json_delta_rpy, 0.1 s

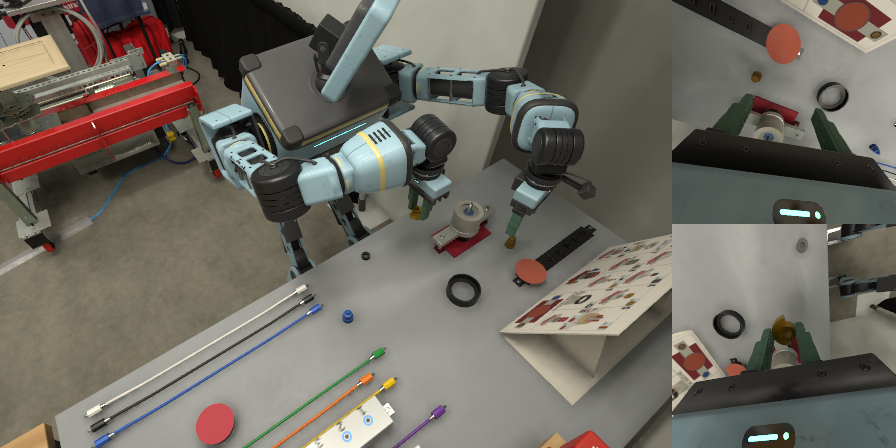R 464 20 179, 0 -1 -100, -100 1 0, 31. L 623 188 180, 0 1 -100, 18 -98 -1, 82. Base. Camera 888 -474 884, -55 34 -77, 56 83 -4

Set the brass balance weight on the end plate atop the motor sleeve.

{"right": {"grip": 0.00}, "base": {"forward": 3.3, "left": 15.8, "turn_left": -0.1}}
